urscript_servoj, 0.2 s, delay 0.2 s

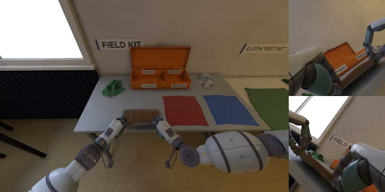R joints 87 56 -121 130 -57 -61 115, 528 -62 858, 63 37 -69, 59 35 73, 0, tips 23 56 151, 30 71 154, 6 66 152. L joints 4 39 -19 130 -7 -13 34, 530 111 863, 64 -37 -67, -58 33 -74, 0, tips 19 -49 154, 27 -62 155, 5 -61 155. Torso joints 482. Base. Head 0 45. Camera 196 0 1448, 71 0 -71, 0 -100 0
servoj([1.5143, 0.9720, -2.1180, 2.2767, -0.9965, -1.0630, 2.0144]) # right
rq_move(255) # right
set_thumb([0.023, 0.056, 0.151]) # right
set_index([0.030, 0.071, 0.154]) # right
set_middle([0.006, 0.066, 0.152]) # right
servoj([0.0638, 0.6793, -0.3305, 2.2716, -0.1141, -0.2188, 0.5906]) # left
rq_move(255) # left
set_thumb([0.019, -0.049, 0.154]) # left
set_index([0.027, -0.062, 0.155]) # left
set_middle([0.005, -0.061, 0.155]) # left
set_torso([0.482])
set_base([0.000, 0.000, 0.0000])
set_head([0.0012, 0.7863])

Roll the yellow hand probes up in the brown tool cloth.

servoj([1.5014, 0.9688, -2.1171, 2.2683, -1.0192, -1.0713, 2.0237]) # right
set_thumb([0.025, 0.077, 0.141]) # right
set_index([0.029, 0.053, 0.147]) # right
set_middle([0.007, 0.061, 0.150]) # right
servoj([0.0540, 0.6665, -0.3254, 2.2625, -0.1216, -0.2016, 0.5879]) # left
set_thumb([0.024, -0.081, 0.142]) # left
set_index([0.028, -0.043, 0.147]) # left
set_middle([0.007, -0.052, 0.150]) # left
set_base([0.000, 0.000, 0.0002])
